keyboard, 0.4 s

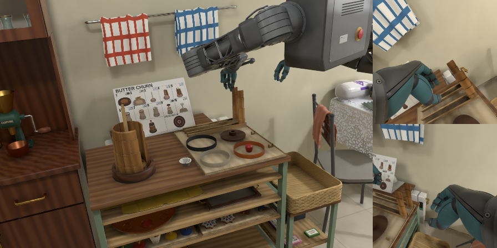R 454 478 1684, -40 91 -12, -29 0 96, 24, tips 15 28 124, 24 66 125, 6 66 126, -10 41 66. L 186 493 1640, -4 100 7, 33 8 -94, 24, tips 15 -28 124, 24 -66 126, 6 -66 125, -10 -40 66. Base. Camera 749, -3 38 92, 100 8 0

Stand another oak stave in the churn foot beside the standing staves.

L> d51 w48 e2
